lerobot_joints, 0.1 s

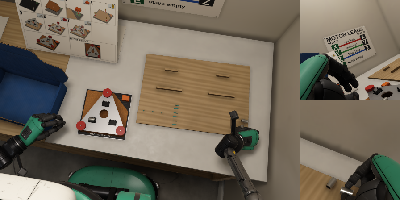R joints 57 91 -94 104 22 -54 151, 396 -571 51, 46 1 -89, 2 -100 0, 2, tips 15 35 124, 16 58 125, 7 45 63, -10 42 56, -22 42 51. L joints -43 56 -6 132 22 13 23, 316 120 134, 47 -61 -64, -62 29 -73, 6, tips 15 -36 124, 24 -57 126, 6 -57 125, -10 -40 66, -21 -39 60. Torso joints 365. Base. Camera 124 -239 1146, 30 4 -95, 12 -99 0
{"right_j1.pos": 56.8, "right_j2.pos": 90.8, "right_j3.pos": -94.3, "right_j4.pos": 104.0, "right_j5.pos": 22.3, "right_j6.pos": -54.2, "right_j7.pos": 151.0, "right_grip.pos": 2, "right_thumb_x.pos": 15.4, "right_thumb_y.pos": 34.9, "right_thumb_z.pos": 124.1, "right_index_x.pos": 16.0, "right_index_y.pos": 58.1, "right_index_z.pos": 125.1, "right_middle_x.pos": 6.9, "right_middle_y.pos": 45.1, "right_middle_z.pos": 63.1, "right_ring_x.pos": -10.2, "right_ring_y.pos": 42.3, "right_ring_z.pos": 56.1, "right_little_x.pos": -21.7, "right_little_y.pos": 41.7, "right_little_z.pos": 50.9, "left_j1.pos": -43.1, "left_j2.pos": 56.0, "left_j3.pos": -6.3, "left_j4.pos": 132.5, "left_j5.pos": 22.4, "left_j6.pos": 13.0, "left_j7.pos": 23.2, "left_grip.pos": 6, "left_thumb_x.pos": 15.3, "left_thumb_y.pos": -36.2, "left_thumb_z.pos": 124.2, "left_index_x.pos": 23.8, "left_index_y.pos": -56.8, "left_index_z.pos": 125.7, "left_middle_x.pos": 6.3, "left_middle_y.pos": -57.0, "left_middle_z.pos": 125.4, "left_ring_x.pos": -9.9, "left_ring_y.pos": -40.1, "left_ring_z.pos": 66.3, "left_little_x.pos": -20.9, "left_little_y.pos": -39.3, "left_little_z.pos": 60.0, "t1.pos": 364.9, "forward.pos": 0.0, "left.pos": 0.0, "turn_left.pos": 0.0}

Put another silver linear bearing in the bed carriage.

{"right_j1.pos": 57.2, "right_j2.pos": 93.7, "right_j3.pos": -92.3, "right_j4.pos": 112.5, "right_j5.pos": 20.6, "right_j6.pos": -55.7, "right_j7.pos": 145.9, "right_grip.pos": 0, "right_thumb_x.pos": 17.3, "right_thumb_y.pos": 45.5, "right_thumb_z.pos": 121.1, "right_index_x.pos": 17.0, "right_index_y.pos": 48.0, "right_index_z.pos": 122.2, "right_middle_x.pos": 6.8, "right_middle_y.pos": 45.1, "right_middle_z.pos": 63.4, "right_ring_x.pos": -10.2, "right_ring_y.pos": 43.3, "right_ring_z.pos": 55.6, "right_little_x.pos": -21.5, "right_little_y.pos": 42.1, "right_little_z.pos": 50.5, "left_j1.pos": -43.0, "left_j2.pos": 56.0, "left_j3.pos": -6.3, "left_j4.pos": 132.4, "left_j5.pos": 22.4, "left_j6.pos": 13.0, "left_j7.pos": 23.2, "left_grip.pos": 6, "left_thumb_x.pos": 15.3, "left_thumb_y.pos": -36.1, "left_thumb_z.pos": 124.2, "left_index_x.pos": 23.8, "left_index_y.pos": -56.8, "left_index_z.pos": 125.7, "left_middle_x.pos": 6.3, "left_middle_y.pos": -57.2, "left_middle_z.pos": 125.5, "left_ring_x.pos": -9.4, "left_ring_y.pos": -40.1, "left_ring_z.pos": 65.9, "left_little_x.pos": -20.6, "left_little_y.pos": -39.3, "left_little_z.pos": 60.0, "t1.pos": 364.9, "forward.pos": -0.1, "left.pos": 0.0, "turn_left.pos": 0.0}
